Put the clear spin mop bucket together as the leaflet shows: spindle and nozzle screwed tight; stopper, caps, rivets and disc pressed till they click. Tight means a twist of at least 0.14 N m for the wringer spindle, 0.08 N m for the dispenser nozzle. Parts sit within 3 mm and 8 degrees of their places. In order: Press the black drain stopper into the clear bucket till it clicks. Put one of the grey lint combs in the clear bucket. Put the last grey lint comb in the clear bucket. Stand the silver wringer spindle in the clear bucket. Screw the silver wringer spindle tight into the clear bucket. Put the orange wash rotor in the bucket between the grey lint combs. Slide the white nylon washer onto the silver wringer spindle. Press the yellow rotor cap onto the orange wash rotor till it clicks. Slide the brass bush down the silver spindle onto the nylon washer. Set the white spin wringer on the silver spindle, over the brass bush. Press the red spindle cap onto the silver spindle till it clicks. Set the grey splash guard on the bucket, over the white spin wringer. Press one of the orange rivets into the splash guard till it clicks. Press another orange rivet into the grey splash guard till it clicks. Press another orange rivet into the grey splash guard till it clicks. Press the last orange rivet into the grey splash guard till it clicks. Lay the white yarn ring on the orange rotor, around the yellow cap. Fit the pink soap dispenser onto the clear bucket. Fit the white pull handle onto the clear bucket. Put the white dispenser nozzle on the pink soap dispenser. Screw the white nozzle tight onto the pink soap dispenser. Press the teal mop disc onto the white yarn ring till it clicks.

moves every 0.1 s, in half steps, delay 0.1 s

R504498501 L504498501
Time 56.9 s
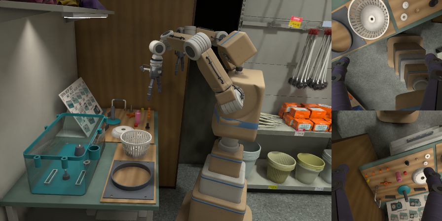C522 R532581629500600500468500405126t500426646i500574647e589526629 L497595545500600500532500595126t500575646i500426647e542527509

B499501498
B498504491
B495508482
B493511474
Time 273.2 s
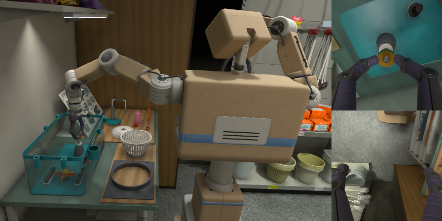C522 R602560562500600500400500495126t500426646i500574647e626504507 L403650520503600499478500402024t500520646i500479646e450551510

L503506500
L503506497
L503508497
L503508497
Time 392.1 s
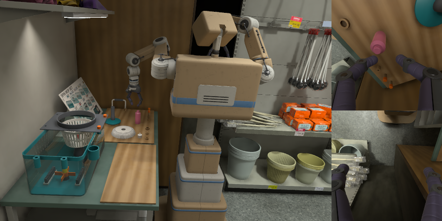C522 R597561659500600500400500494126t500426646i500574647e621504605 L464643629506599511410501543030t500524646i500477647e501543632

L552530592506538499500
L552530592504538498500
L552530592504538498500
L549530592506538499500
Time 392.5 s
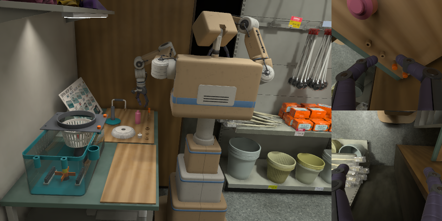C522 R597561659500600500400500494126t500426646i500574647e621504604 L475650649511599511425501566030t500524646i500477647e510550633

L547530588506536499500
L536530566503528500500
L523528545503518500500
L509518523503508500500
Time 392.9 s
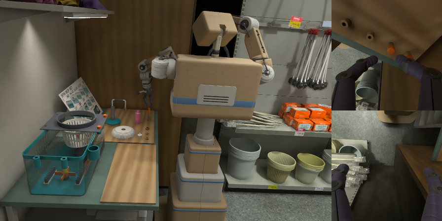C522 R597561659500600500400500494126t500426646i500574647e621504604 L484658666514599509443501582030t500524646i500477647e511557634

hold
hold
L500494497502500501500
L500498497
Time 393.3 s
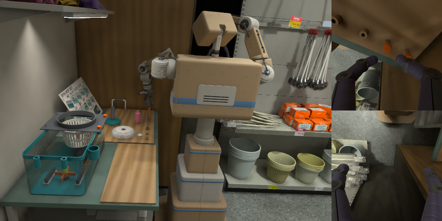C522 R597561659500600500400500494126t500426646i500574647e621504604 L485660668515598509445500583030t500524646i500477647e510560634

L497512497
L497526497502500501500
L497530497
L500528497
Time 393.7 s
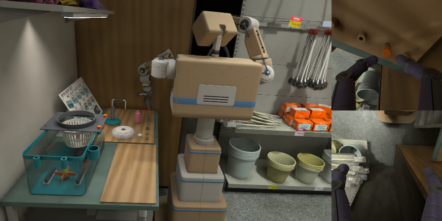C522 R597561659500600500400500494126t500426646i500574647e621504604 L484663668514599510445500583030t500524646i500477647e509562635

L503522497
L501512498
hold
L503498497
